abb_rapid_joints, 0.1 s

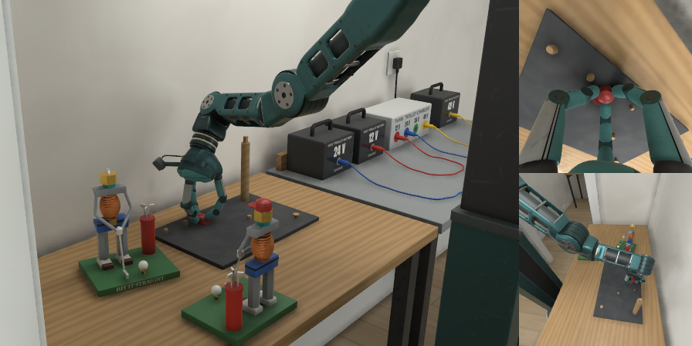R joints 7 38 40 38 -92 70, 555 9 27, 0 0 -100, 17 -99 0, 22, tips 0 -19 152, 17 10 152, -16 9 151. Torso joints 753. Camera -384 936 606, 60 -72 -34, -77 -64 2
MoveAbsJ [7.2,38.4,40.4,38.2,-91.8,69.9], vmax, fine, tool0;
g_MoveTo 22.0;
Set_thumb [0.0,-19.4,151.7];
Set_index [17.4,10.1,151.6];
Set_middle [-15.9,9.2,151.0];
Set_torso [753.1];

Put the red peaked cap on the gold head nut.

MoveAbsJ [7.3,38.2,41.3,38.2,-92.4,70.3], vmax, fine, tool0;
g_MoveTo 7.0;
Set_thumb [0.0,-12.4,148.7];
Set_index [7.3,4.6,147.2];
Set_middle [-8.0,4.8,147.6];
